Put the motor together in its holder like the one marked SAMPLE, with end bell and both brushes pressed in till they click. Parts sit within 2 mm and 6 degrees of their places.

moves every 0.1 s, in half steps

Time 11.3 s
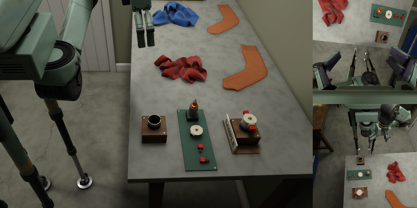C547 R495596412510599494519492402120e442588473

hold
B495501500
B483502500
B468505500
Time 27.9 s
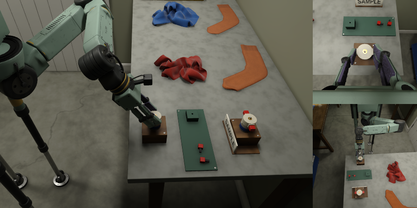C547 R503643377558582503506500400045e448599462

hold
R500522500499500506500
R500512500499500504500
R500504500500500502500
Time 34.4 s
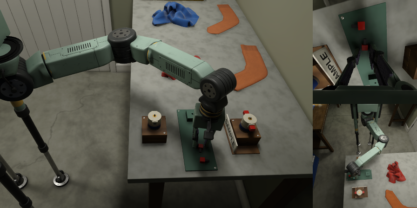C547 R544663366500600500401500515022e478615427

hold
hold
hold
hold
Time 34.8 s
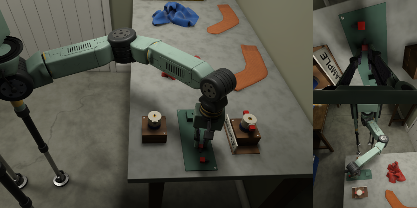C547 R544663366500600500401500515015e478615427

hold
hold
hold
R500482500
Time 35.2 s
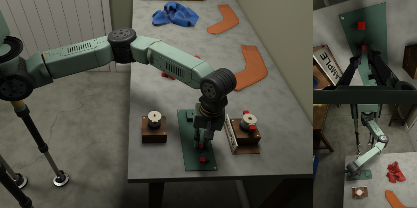C547 R544663366500600500401500515015e478615427

R496462503500498500500
R480446516500494500500
R463442533500490500500e475460541
R444454550500490500500e460454564
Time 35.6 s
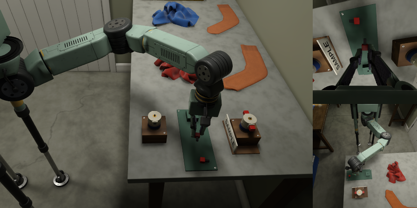C547 R538651371501600500401501510015e475609431

R431474559500490502500
R427486561501488504500
R426486566500488502500
R426484566500488502500
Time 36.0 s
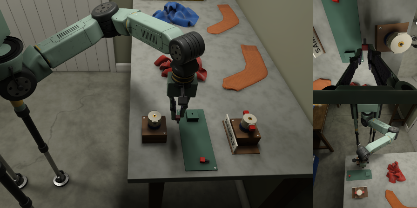C547 R522647385502600500400501502015e464604449

R427486557498488502500
R429490545498490502500
R434492528501492504500
R451494511
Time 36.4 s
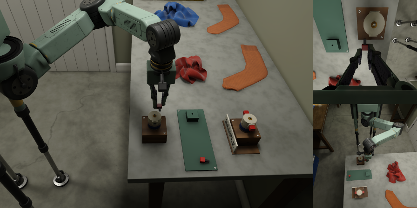C547 R508645394501600500400501495015e452603461

R465498500500498502500
R483500497
hold
hold
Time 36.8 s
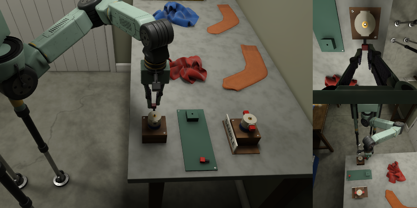C547 R504644393500600500400500494015e450603462

hold
R501500494
R500500488
R500500486
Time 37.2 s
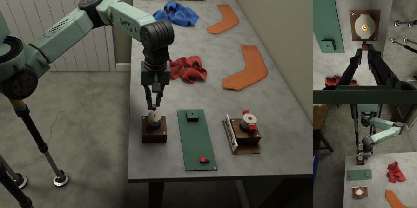C547 R504645391500600500400500494015e450603462

R502500486
R502500486
R502500486
R500500488
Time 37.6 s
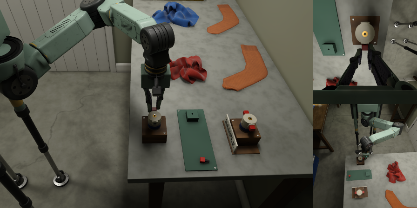C547 R505645388500600500400500494015e452602460

R500500490
hold
hold
R500500502
R499500508
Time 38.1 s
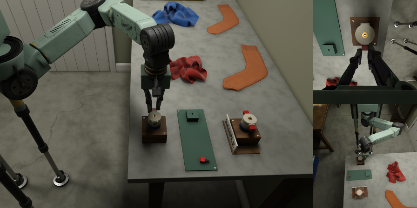C547 R505645388500600500400500494015e453602459

hold
hold
hold
R500500502502502500511
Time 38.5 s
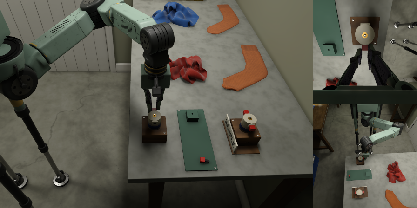C547 R505645388500600499400500494015e452602460

R500500500
hold
R500496500
R500478500
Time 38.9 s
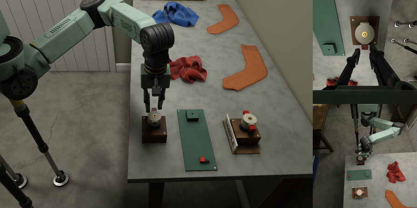C547 R505644389500600500400500495026e452602460

R504460497500498500500
R512456488500488500500
R522464476500476500500
R529482467500470500500
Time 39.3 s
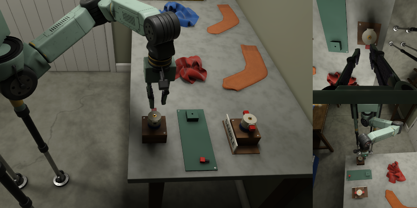C547 R508635385500600500401500483026e454597456

R532496464500466500504
R534506464500464500500
R534510464500462500500
R532516464500462500500
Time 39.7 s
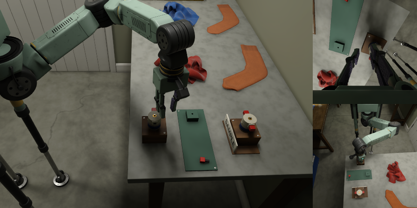C547 R515636378499600500408499460030e460594447

R533518466500464498500
R533518466500464498500
R531518468500464498500
R531520466500464498500
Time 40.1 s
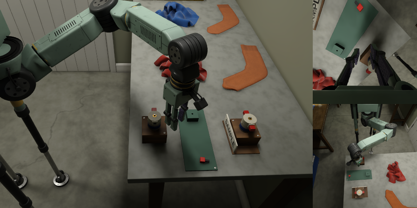C547 R522640370500600500423500436030e466593440

R531520466500464500500
R531520466500464500500
R531520468500466498500
R531520468500466498500
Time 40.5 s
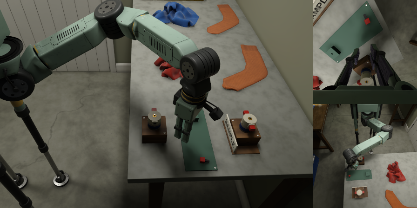C547 R530646362499600500447500415030e471594431

R531520466500464498500
R531522466500464498500
R529526469500464500500
R525530471500464500500
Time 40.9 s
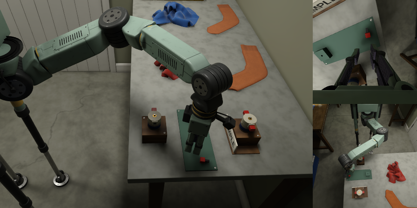C547 R536651355499600500473500404030e475596422

R522534476500466498500
R517532483500474498500
R512526488500484498500
R507516493
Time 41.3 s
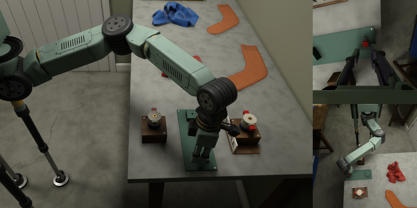C547 R540657351500600500490500401030e478599417

hold
hold
hold
R502508500
R502514498500502500500
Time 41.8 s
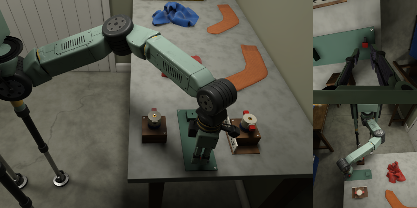C547 R540658351500600500489500401030e478600417

R502516498
R500514500
R500514502
R500514502
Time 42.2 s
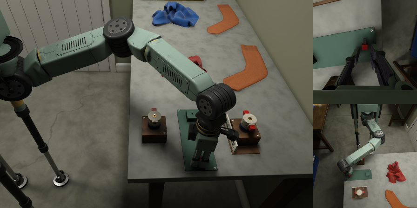C547 R540662351500600500489500401030e479602417

R500508500
hold
R500500500500500500490
R500500500500500500470
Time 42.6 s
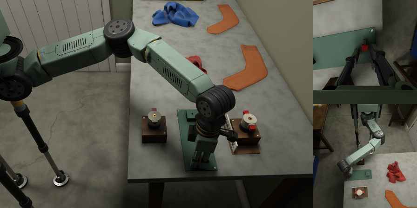C547 R540663351500600500488500401029e479602417

hold
hold
hold
hold
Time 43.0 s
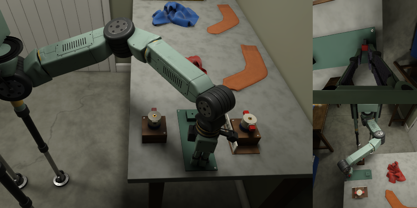C547 R540663351500600500488500401015e479602417

hold
hold
hold
hold
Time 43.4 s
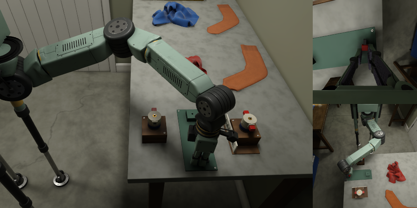C547 R540663351500600500488500401015e479602417

R500484500500496500500
R498468500500492500500
R496464501500480500500
R492472503500470500500
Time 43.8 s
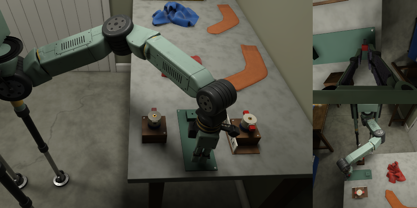C547 R540657351500600500496500400015e478599417

R489476504500466502500
R485480505500464502500
R481484507500464500500
R477488508500466500500
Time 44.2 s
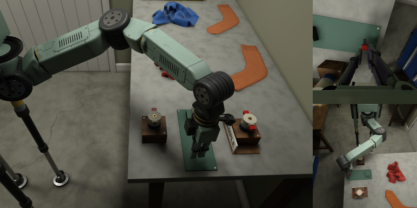C547 R536653352500600500524500403015e476595419

R475490508500464500500e492500524
R475492508500464502500e496512525
R477492510500466502500e494504521
R475492508500464500500e489492520
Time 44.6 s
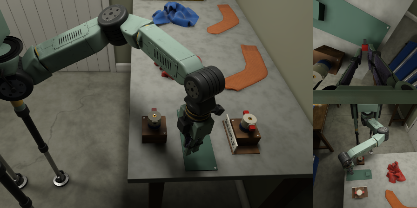C547 R531651354500600500549500413015e474595424

R475492508500464500500e491498520
R475492508500464502500e496510521
R477492508500464502500e493504519
R477492508500466500500
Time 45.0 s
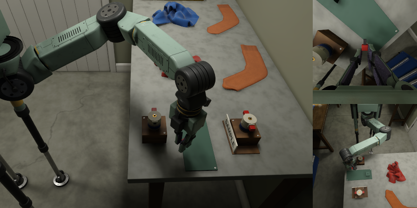C547 R526649356500600500569500427015e472595429

R475492508500466500500
R475492508500464502500e491500518
R475492508500464502500e495514519
R477494508500464500500e493506517
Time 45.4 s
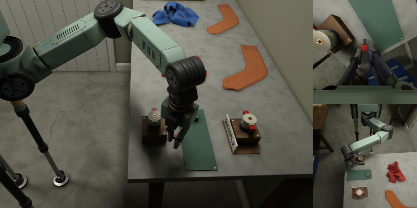C547 R520647358500600500587500451015e470595433

R475492506500464500500
R475492506500466502500
R475494506500464502500
R474496504500466500500
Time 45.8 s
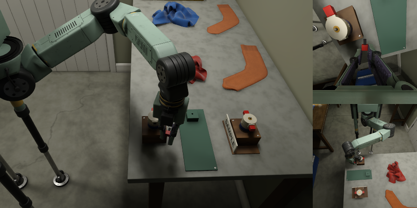C547 R514646359500600500597500477015e467592436

R472496505500466500500
R472494505500466500500e491500516
R474496502500472502500e498514514
R476500502500480502500e498512513
